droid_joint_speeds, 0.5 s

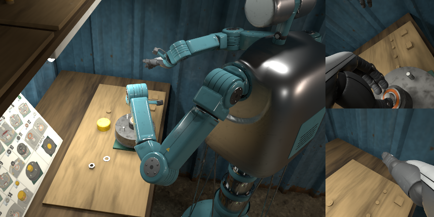R joints 77 -5 -87 84 36 -85 136, 494 144 214, 16 53 -83, 81 -55 -19, 28, tips 55 104 74, 26 141 101, 4 154 102. L joints -1 44 1 127 49 -75 0, 390 288 143, 1 -1 -100, -89 45 -2, 17, tips 16 -32 123, 24 -64 125, 6 -64 124. Torso joints 405. Base. Camera -364 869 962, 56 -54 -63, -65 -76 7

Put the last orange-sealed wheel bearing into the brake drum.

[0.00, 0.00, 0.00, 0.00, 0.00, 0.00, 0.00, 0.72, 0.000, 0.000, 0.000, 0.000, -0.007, 0.007, 0.000, 0.000, 0.000, 0.00, 0.00, 0.00, 0.00, 0.00, 0.01, 0.00, 0.93, -0.001, 0.003, 0.001, 0.000, 0.001, 0.001, 0.000, 0.001, 0.001, 0.000, 0.000, 0.000, 0.000]
